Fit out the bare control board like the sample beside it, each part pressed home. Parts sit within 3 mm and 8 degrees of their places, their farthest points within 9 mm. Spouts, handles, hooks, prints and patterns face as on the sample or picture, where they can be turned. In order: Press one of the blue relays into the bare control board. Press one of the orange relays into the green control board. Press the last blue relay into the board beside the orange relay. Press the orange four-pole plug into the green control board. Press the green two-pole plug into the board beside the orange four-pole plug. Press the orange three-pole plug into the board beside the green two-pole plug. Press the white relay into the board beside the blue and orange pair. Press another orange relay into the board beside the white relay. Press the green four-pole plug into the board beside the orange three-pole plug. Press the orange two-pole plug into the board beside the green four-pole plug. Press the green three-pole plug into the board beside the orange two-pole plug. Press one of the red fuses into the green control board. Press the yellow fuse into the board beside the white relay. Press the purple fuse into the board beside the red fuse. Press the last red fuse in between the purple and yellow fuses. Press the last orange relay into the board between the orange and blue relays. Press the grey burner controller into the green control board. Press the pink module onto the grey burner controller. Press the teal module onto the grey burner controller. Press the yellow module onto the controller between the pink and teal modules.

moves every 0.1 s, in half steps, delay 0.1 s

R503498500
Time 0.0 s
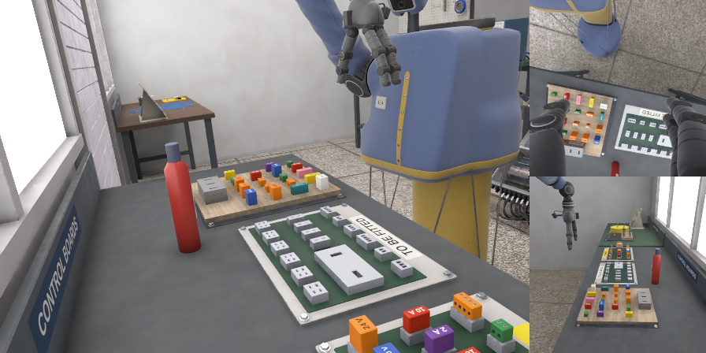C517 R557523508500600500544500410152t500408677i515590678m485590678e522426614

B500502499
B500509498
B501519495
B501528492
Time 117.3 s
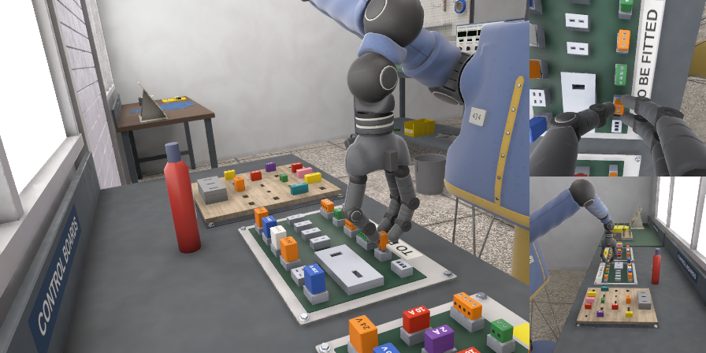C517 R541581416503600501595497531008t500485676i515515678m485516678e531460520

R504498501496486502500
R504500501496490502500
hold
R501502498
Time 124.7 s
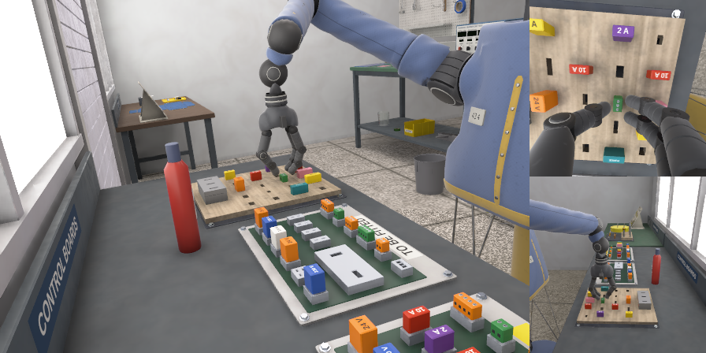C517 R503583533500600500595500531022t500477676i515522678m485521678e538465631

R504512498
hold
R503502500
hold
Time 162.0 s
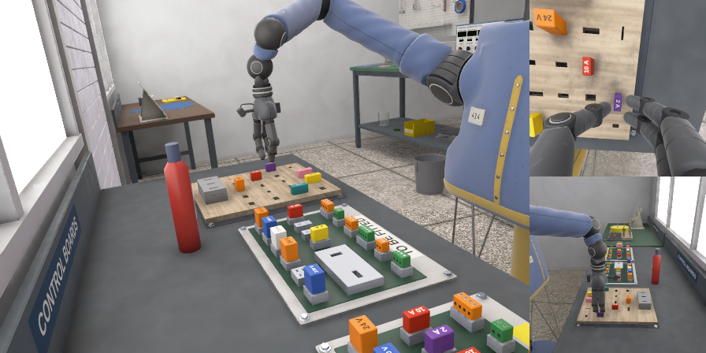C517 R494579561500600500469500595021t500478676i515521678m485521678e553465649

R503520500
R501520498
R501514498500500500500
R502508497
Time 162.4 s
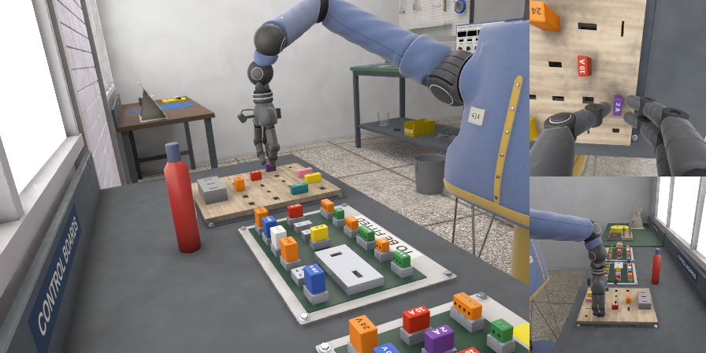C517 R494583561500600500470500595021t500478676i515521678m485521678e551467649

R504502498
R504500498
R503498500
hold
hold
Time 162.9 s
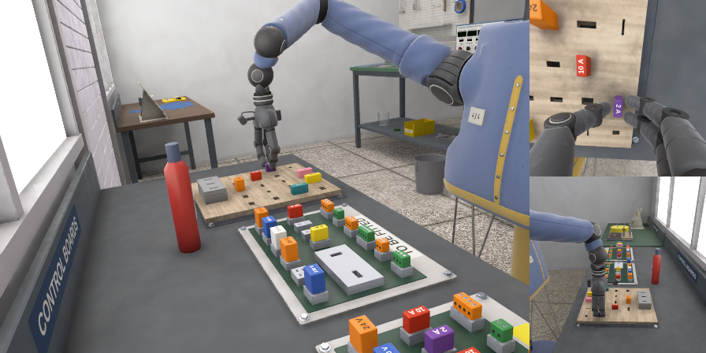C517 R494584561500600500470500595021t500478676i515521678m485521678e551468649

hold
hold
hold
R503496500
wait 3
Rt500504500i500496500m500496500
hold
Rt500505500i500496500m500496500
Rt500504500i500495500m500496500
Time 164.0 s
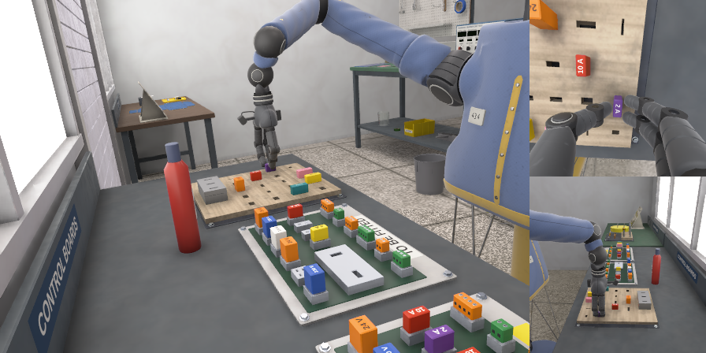C517 R494584561500600500470500595016t500481676i515519678m485518678e551468649

Rt500499500m500495500
Rt500504498i500497499m500497499
Rt500515493i500490495m500490495
Rt500526487i500484492m500484492
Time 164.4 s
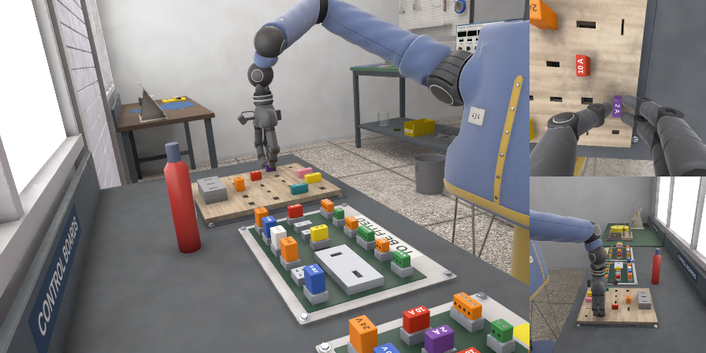C517 R494584561500600500470500595012t500481677i515516678m485515678e551468649

R503494500t500527487i500481492m500481492
R503486500t500525488i500481492m500481492
R504476498e507490500
R502468497
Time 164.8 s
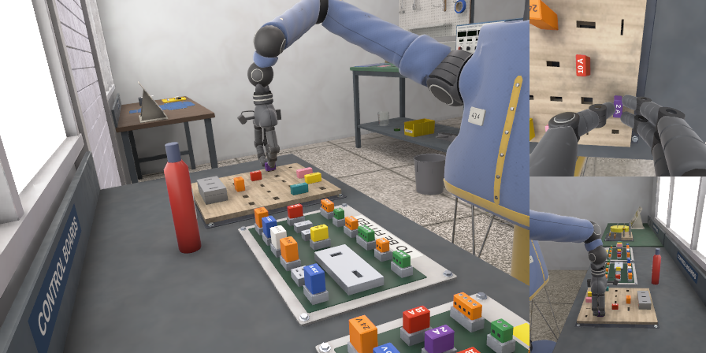C517 R494583561500600500470500595009t500485675i515516677m485515677e551468649

R502460497
R503456500
R505454486500510500500
R507456466500528500500
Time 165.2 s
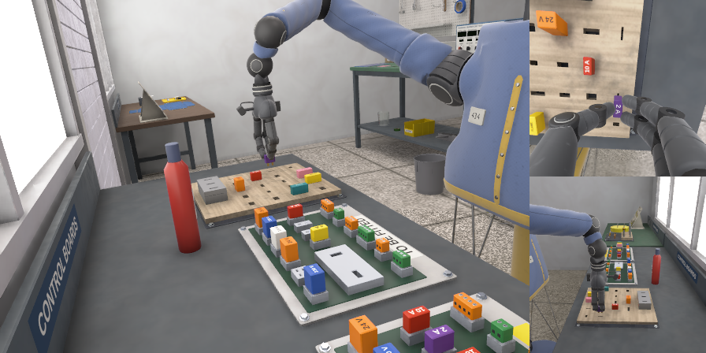C517 R494576561500600500470500595009t500485675i515516677m485515677e553464649

R510466441501548498500e483476459
R513482421503562500500e472478446
R516492411502568501500e463486440
R517498409500568500500e460494443
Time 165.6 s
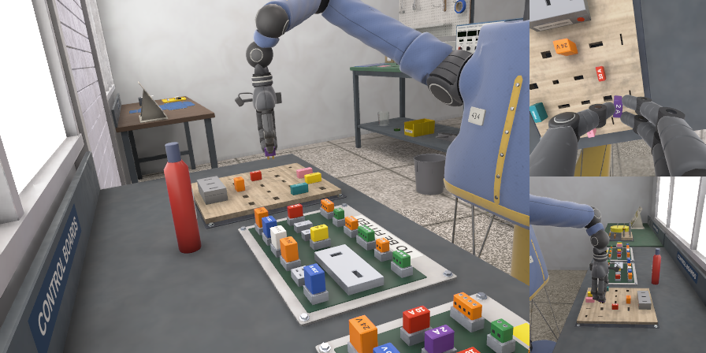C517 R495570551500600501500499600009t500485675i515516677m485515677e551459641

R516498411500570500500e460496443
R516498411500570500500e460498438
R517498409500570500500e463498438
R518498408498570499500e462500435
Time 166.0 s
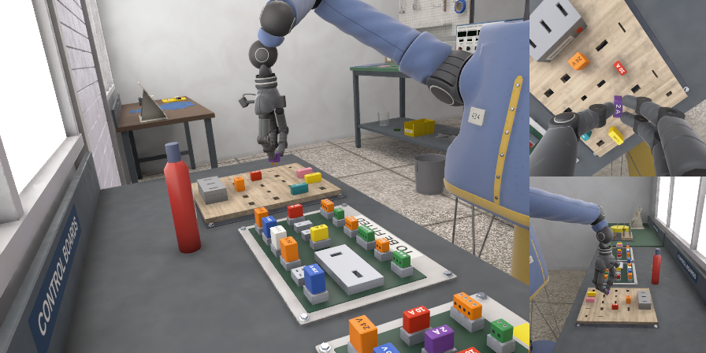C517 R498570532500600502548498588009t500485675i515516677m485515677e542457627

R517498409498570499500
R515498413500570500500
R516498411500570500500
R516498411500570500500e468508434
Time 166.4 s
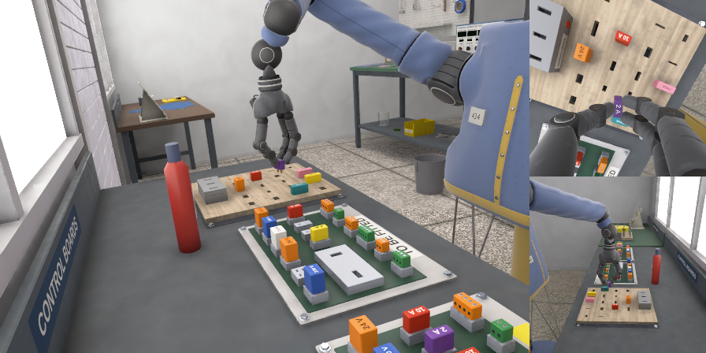C517 R501570513501600501585498553009t500485675i515516677m485515677e535456612

R516498411498570499500e471508436
R517496409498570499500e471510433
R516498411500570500500e470514435
R516498411499570502500e471518433
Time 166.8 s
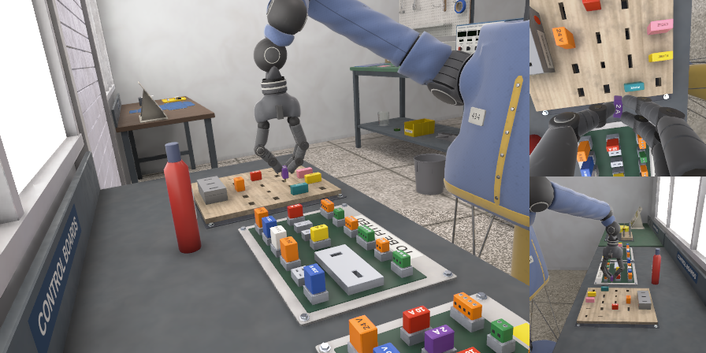C517 R503570495502600501600497505009t500485675i515516677m485515677e528457597

R516500411499570502500e486500429
R516498411498568499500e498486426
R516496411498568499500e493498427
R516498411497570500500e482516434
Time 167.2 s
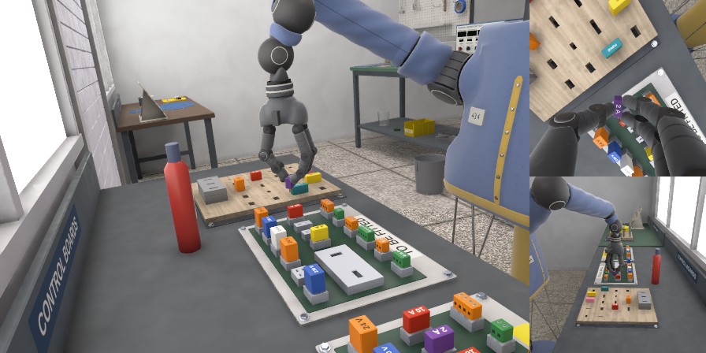C517 R506570476502600500590498456009t500485675i515516677m485515677e525456580

R516506414497570500500e477528435
R516518418498570499500e475534434
R511528435498566499500
R508536464499556502500t500523489m500480491
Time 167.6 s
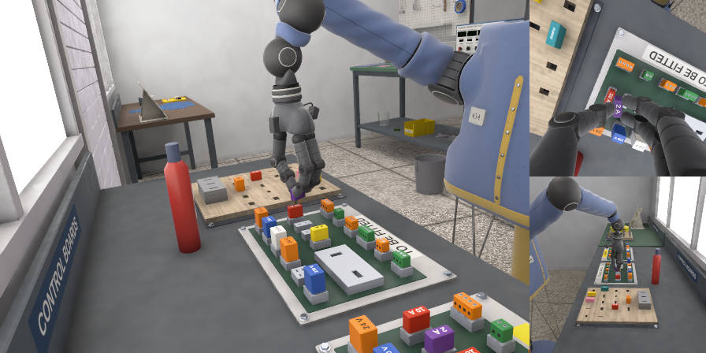C517 R508572458502600498557497418009t500485675i515516677m485515677e522460565

R504532491499540502500
R504520501
R503508500
hold
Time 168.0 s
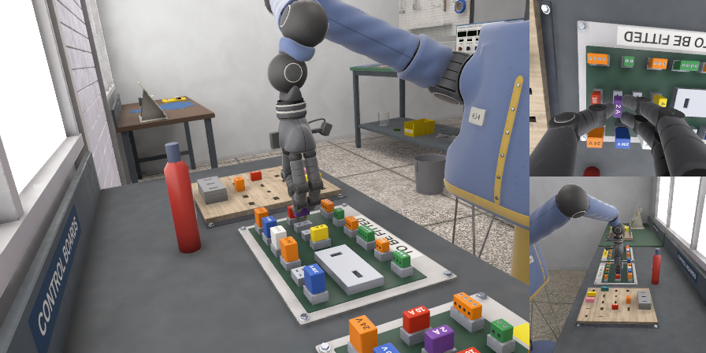C517 R509578454501600497530497405009t500485675i515516677m485515677e518466562

R502498497500500500500
hold
hold
hold
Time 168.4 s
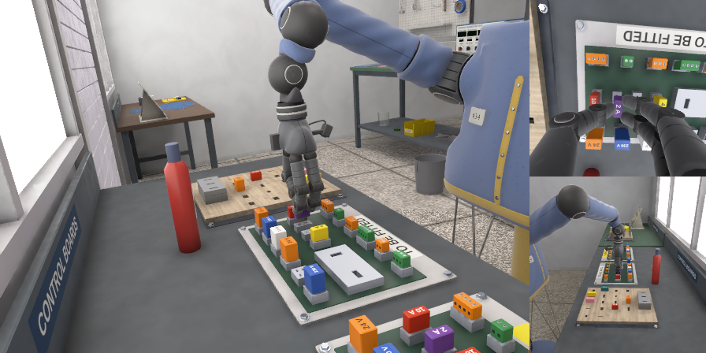C517 R509579453501600497530497405009t500485675i515516677m485515677e518467562

R504502501499500502500
R504504501499498502500
R503504502499498502500
R503502500
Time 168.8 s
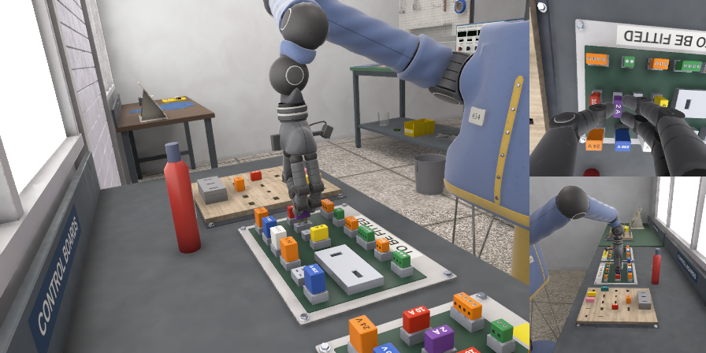C517 R509580454500600496531496405009t500485675i515516677m485515677e517467562

R503504500
R504506498
R504508498
R503508500
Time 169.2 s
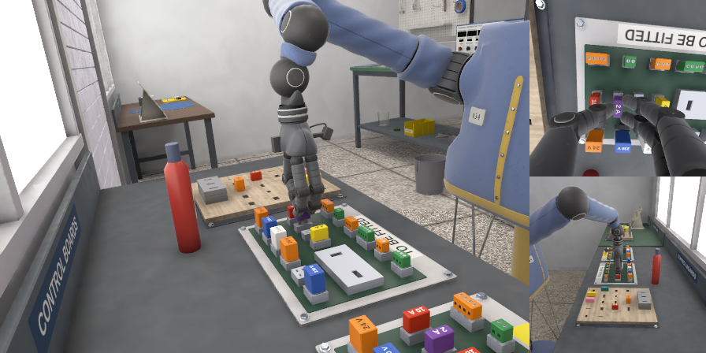C517 R509581454500600496531496405009t500485675i515516677m485515677e517468563

R503506500
hold
R503502500
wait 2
R503504500
hold
R503506500
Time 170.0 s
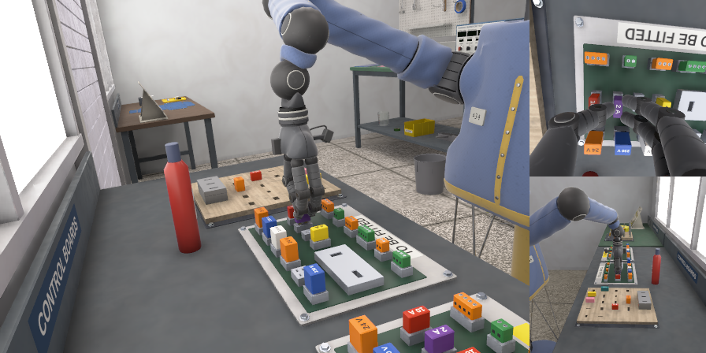C517 R509582454500600496531496405009t500485675i515516677m485515677e517469563

hold
R503506500
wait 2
R503504500t500512495i500490496m500490496
R503502500t500501500i500499500m500499500
Rt500499500i500501500m500501500
R503500500t500498500i500501500m500501500
R503494500i500501500
R503488500
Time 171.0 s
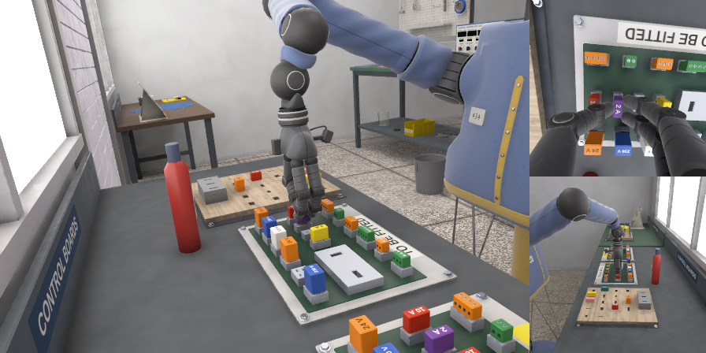C517 R509582454500600496531496405013t500482676i515518677m485517678e517469562

R504478498e508486499
R504472498
R504478498m500501500
Rt500499500i500501500
